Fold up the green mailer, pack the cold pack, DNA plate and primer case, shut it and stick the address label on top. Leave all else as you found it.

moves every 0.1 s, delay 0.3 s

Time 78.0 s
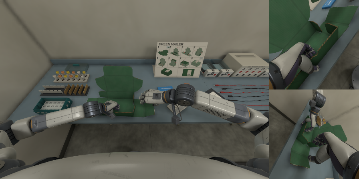C551 R523624324492596528402487518052t515513624i521580626m504580626r487581622l472584609e626588277 L467657325507599491457495410045t515483624i520421625m504425623r488425621l473423609e377595275 E500552

R510501504497498501500
hold
hold
hold
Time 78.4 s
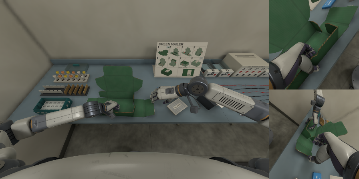C551 R538625327488598517401487510052t515513624i521580626m504580626r487581622l472584609e632579271 L467657325507599491457495410045t515483624i520421625m504425623r488425621l473423609e377595275 E500552

hold
hold
R499501501
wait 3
R498518499501503502500t500506500i500495500m500495500r500495500l500495500
R495535496502507505500
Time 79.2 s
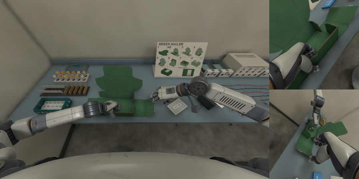C551 R538625327488598516401486509052t515513624i521580626m504580626r487581622l472584609e633579271 L467657325507599491457495410045t515483624i520421625m504425623r488425621l473423609e377595275 E500552

R493544494503508506500i500495500m500494500r500495500l500495500
R493544495503508506500t500504500i500496500m500496500r500495500l500495500
R492543497502506506500m500499500
R491541499502505506500t501510499i500493499m500497499r500493500l500493500
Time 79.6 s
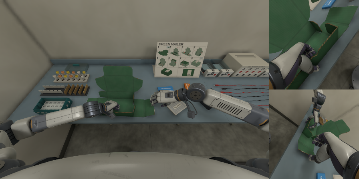C551 R537633325484597518403482515043t515517624i521576626m504576626r487577622l472579609e633581268 L467657325507599491457495410045t515483624i520421625m504425623r488425621l473423609e377595275 E500552

R491526501t500504500i500493500m500494500
R491510502t500503500i500494500m500495500r500495500l500495500
R490500503t499502500i500495500m500495500r500495500l500495500
R490499503t500503500i500494500m500495500r500495500l500495500
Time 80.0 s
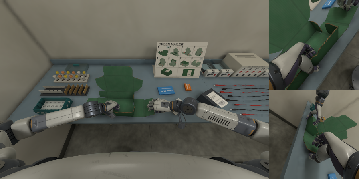C551 R534649324479595523406474521036t515522624i521572626m504573625r487572622l472574609e631589264 L467657325507599491457495410045t515483624i520421625m504425623r488425621l473423609e377595275 E500552

R490499502t500504500i500494500m500495500r500495500l500495500
R491499502t500504500i500494500m500495500r500495500l500495500
R491498502t500499500i500494500m500495500r500495500l500495500
R490498502499500499500i500494500m500495500r500495500l500495500
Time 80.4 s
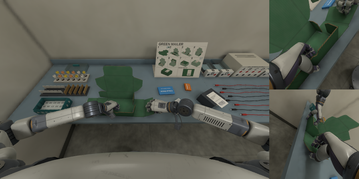C551 R529651324478595523406473522023t515526624i521563626m504565625r487565622l472566609e629592265 L467657325507599491457495410045t515483624i520421625m504425623r488425621l473423609e377595275 E500552

R490498502i500494500m500495500r500495500l500495500
R490498502500500498500t500499500i500494500m500495500r500495500l500495500
R490498502500500498500m500495500r500495500l500495500
R491498502m500495500r500495500l501495500
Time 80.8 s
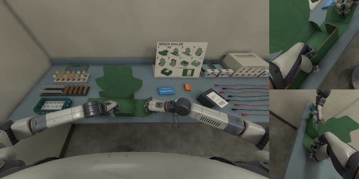C551 R525650324479595523406474522017t515526624i521556626m504559625r487558622l472560609e627595267 L467657325507599491457495410045t515483624i520421625m504425623r488425621l473423609e377595275 E500552

R494499502t500504500i500496499m500499500r500494500l501495500
Rt501515497i499492497m500498498r500494500l500494500
R499501502t502525493i499487495m501496497
Rt503529489i498486493m501494496
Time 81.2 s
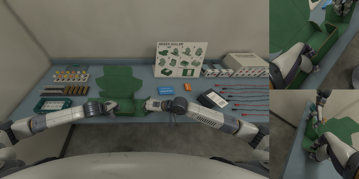C551 R522648325481595523406475522013t515524624i521551626m504553626r487552622l472554609e624598269 L467657325507599491457495410045t515483624i520421625m504425623r488425621l473423609e377595275 E500552

Rr501494497
Rt503527490i497487494m500495499r502493497l501498499
hold
Ri497487493r502493497
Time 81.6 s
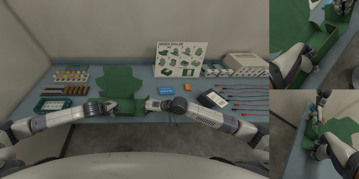C551 R522648325481595523406476522000t515533623i522544624m505549622r487549623l472549610e624598269 L467657325507599491457495410045t515483624i520421625m504425623r488425621l473423609e377595275 E500552

Rt504527489
R497496502500501498500
R493487501502501496500
R488479501503502495500
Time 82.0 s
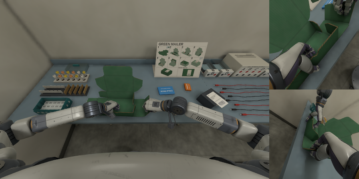C551 R522648325481595523406476522000t515532624i521544623m504547623r487548622l472548609e624598269 L467657325507599491457495410045t515483624i520421625m504425623r488425621l473423609e377595275 E500552

R485477502504502496500
R482478502504502496500e487507516
R479480502504501496500i498488494e483509519
R477483503503501496500i498489494m500497498e478512519
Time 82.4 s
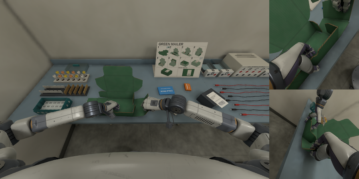C551 R519644325485596525405480522000t514532624i521544623m504547623r487549623l472549609e622600271 L467657325507599491457495410045t515483624i520421625m504425623r488425621l473423609e377595275 E500552

R475486503503502496500
R474488503504502496500
R473492503504501496500i498490495
R477496503503501497500
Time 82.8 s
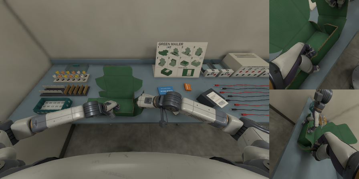C551 R511635325493595531404485522000t514532624i521543623m504547623r487549623l472550610e615603278 L467657325507599491457495410045t515483624i520421625m504425623r488425621l473423609e377595275 E500552

R487499503r502492496l502497499
R502503502500501501500t502514496i499494497m500498499r501496498l501498499
R517507502498501503500t500499500i501499500m500499500r499500500l499500500
R526511502497500505500t500498500i501502500m500502500r500502500l500502500
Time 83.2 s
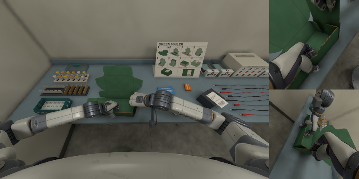C551 R502631326498594535403490522000t514532623i520544623m504547623r487549623l472550610e605608286 L467657325507599491457495410045t515483624i520421625m504425623r488425621l473423609e377595275 E500552

R528515502496500505500t500497500i501505501m500505500r500503499l500503500
R522514502497500504500t501492500i502517501m500514501r501515499l500513500
Rt501484500i501522502m500517501r500522499l500522500
R502502501t501488500i500517501m500513501l500516500
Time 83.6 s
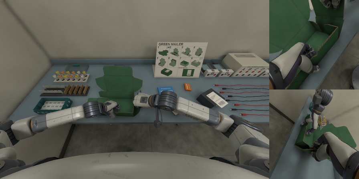C551 R507633325495594533403487523001t514529624i521544623m504547623r487550623l472551610e610606282 L467657325507599491457495410045t515483624i520421625m504425623r488425621l473423609e377595275 E500552

Rt501494500i499514501m500512502l501511499
R504491501499500500500l501505499
R510475502497500499500t500501500m500506501
R520470503495497499500
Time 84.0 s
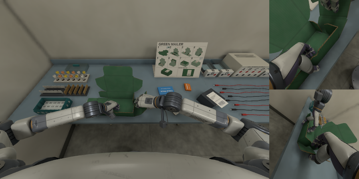C551 R513636325491595530404484523035t515516624i522566625m504565624r487571622l472571610e616603277 L467657325507599491457495410045t515483624i520421625m504425623r488425621l473423609e377595275 E500552

R532478506493494499500
R541491509491492500500t500502500
R545500510490490501500t500504500
R540511512490490504500t500505500
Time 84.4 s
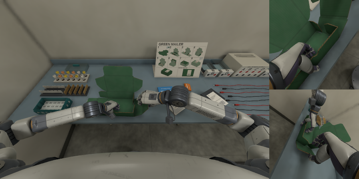C551 R519627325491596526403486521041t515516624i522572625m504572625r487573622l473575609e620597278 L467657325507599491457495410045t515483624i520421625m504425623r488425621l473423609e377595275 E500552

R529524514489490507500
R516526513491493508500
R506515507
R501504503499499501500
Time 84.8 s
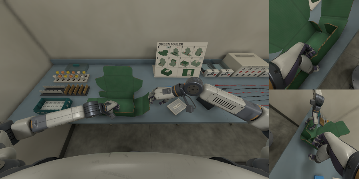C551 R534627328487598514402486511038t515520624i522572625m504573625r487573622l473575609e629585273 L467657325507599491457495410045t515483624i520421625m504425623r488425621l473423609e377595275 E500552

hold
hold
R494503503499499511500
R489507504498499521500
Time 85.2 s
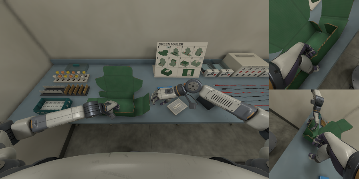C551 R538633330479598505402479506036t515521624i522572625m504573625r487573622l473575609e629587272 L467657325507599491457495410045t515483624i520421625m504425623r488425621l473423609e377595275 E500552

R490521504498499520500
R493535504499500514500
R495544503
R496544502
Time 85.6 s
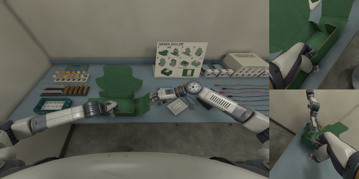C551 R535635331462592503408462505036t515521624i522572625m504573625r487573622l473575609e628591270 L467657325507599491457495410045t515483624i520421625m504425623r488425621l473423609e377595275 E500552

R486532502500500497500
R476517503499500495500e488508514
R472504504500500497500e490504516
R474498503500500502500
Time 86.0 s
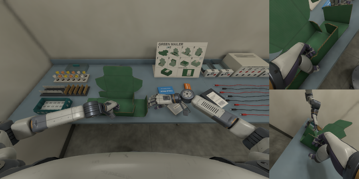C551 R533651331454589503411454506036t515521624i522572625m504572625r487573622l473575609e622601267 L467657325507599491457495410045t515483624i520421625m504425623r488425621l473423609e377595275 E500552

R477491502500500510500
R479484502501500516500
R480482502501500516500
R479483502501500514500t500498501i499502500m500503501r500502500l500501500
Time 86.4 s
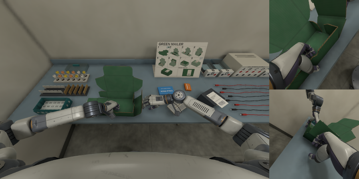C551 R522652332454589503411454506035t515521624i522572625m504572625r487573622l473575609e618605272 L467657325507599491457495410045t515483624i520421625m504425623r488425621l473423609e377595275 E500552

R476486503500500512500m500504501
R475488503500500509500t500496500i500504500m500507500r500504500l500504500
R473490503i500505500m500507500
R473492503500500500500t500497500i500506500r500503500l500504500e490500515
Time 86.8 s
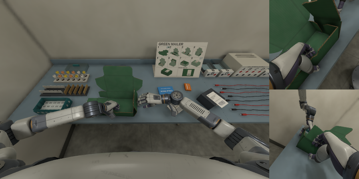C551 R514645332438578504422438505036t515521624i521572625m504572625r487573622l473575609e612611270 L467657325507599491457495410045t515483624i520421625m504425623r488425621l473423609e377595275 E500552

R476496503499500493500t500498500i500506500m500502500
R480501503499500487500t500497500i500506500m500501500r500502500l500502500
R485503502499500483500t500498500i500502500m500502500
R489503502499500481500t500497500i500501500m500504500r500503500l500503500
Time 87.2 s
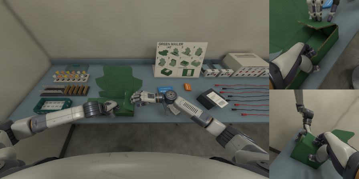C551 R503640333432573504427432504045t515517624i521576625m504579625r487577622l473579609e607615273 L467657325507599491457495410045t515483624i520421625m504425623r488425621l473423609e377595275 E500552

R492502502499500481500
R492502502499500481500t500498500m500503501r500502500
R492503502499500481500
R492504503499500480500t500498500i500501500m500503501r500502500l500501500
